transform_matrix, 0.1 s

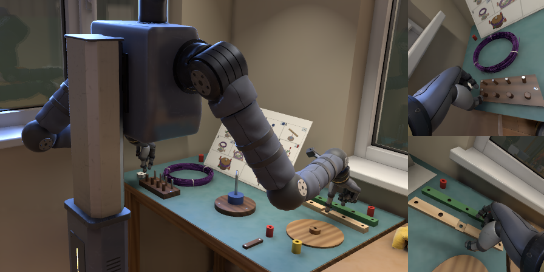R 622 -219 46, 1 17 -99, 100 -5 0, 44, tips 15 6 124, 15 87 125, 6 43 74, -10 40 66, -21 39 59. L 268 356 73, 0 0 -100, -88 -47 0, 10, tips 15 -29 124, 15 -64 126, 6 -44 75, -10 -40 67, -21 -39 60. Base. Camera -588 -953 658, 63 73 -28, 76 -64 4
right matrix: 0.051 0.999 0.010 0.622 0.984 -0.052 0.169 -0.219 0.169 0.001 -0.986 0.046; gripper: 0.044; thumb: 0.015 0.006 0.124; index: 0.015 0.087 0.125; middle: 0.006 0.043 0.074; ring: -0.010 0.040 0.066; little: -0.021 0.039 0.059
left matrix: 0.473 -0.881 -0.001 0.268 -0.881 -0.473 0.001 0.356 -0.002 0.000 -1.000 0.073; gripper: 0.010; thumb: 0.015 -0.029 0.124; index: 0.015 -0.064 0.126; middle: 0.006 -0.044 0.075; ring: -0.010 -0.040 0.067; little: -0.021 -0.039 0.060
base: 0.000 0.000 0.000

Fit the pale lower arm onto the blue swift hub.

right matrix: 0.051 0.999 0.009 0.621 0.984 -0.052 0.169 -0.218 0.169 0.001 -0.986 0.043; gripper: 0.036; thumb: 0.015 0.014 0.124; index: 0.015 0.079 0.125; middle: 0.006 0.044 0.073
left thumb: 0.014 -0.029 0.124; ring: -0.011 -0.040 0.066; little: -0.021 -0.040 0.060
